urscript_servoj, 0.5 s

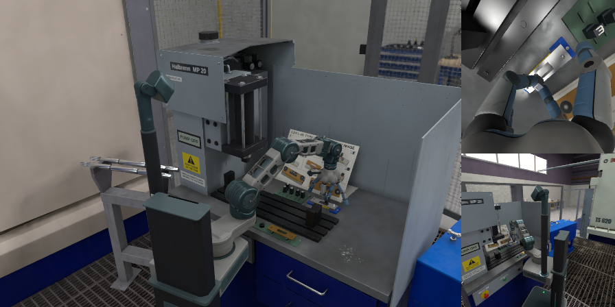R joints 16 15 47 63 0 70 -17, 643 -304 58, -1 1 -100, 97 -23 -1, 9, tips 0 -14 157, 98 0 155, 0 14 157, -98 0 155. Torso joints 572. Base. Camera -967 -645 1034, 80 43 -42, 46 -89 -4
servoj([0.2842, 0.2640, 0.8237, 1.0999, -0.0069, 1.2274, -0.3052])
rq_move(240)
set_thumb([0.000, -0.014, 0.157])
set_index([0.098, 0.000, 0.155])
set_middle([0.000, 0.014, 0.157])
set_ring([-0.098, 0.000, 0.155])
set_torso([0.572])
set_base([0.000, 0.000, 0.0000])

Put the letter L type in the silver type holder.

servoj([0.2812, 0.2643, 0.8290, 1.1047, -0.0063, 1.2156, -0.3030])
rq_move(255)
set_thumb([0.000, -0.003, 0.151])
set_index([0.099, 0.000, 0.155])
set_middle([0.000, -0.003, 0.147])
set_base([0.000, 0.000, 0.0005])
